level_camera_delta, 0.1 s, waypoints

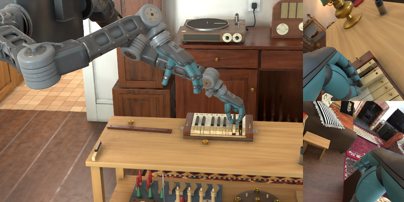R 71 554 1427, 0 100 0, 86 0 -50, 96, tips 15 -12 123, 21 106 124, 4 106 125, -13 107 122. L 325 953 1998, 4 100 5, -98 3 18, 7, tips 15 -36 125, 23 -58 125, 6 -58 125, -10 -43 56. Base. Camera 1019, -2 39 92, 100 4 0

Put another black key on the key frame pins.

R500500499 L500508501497500501493t501487496i500507497m500506497r500500500 B500500500
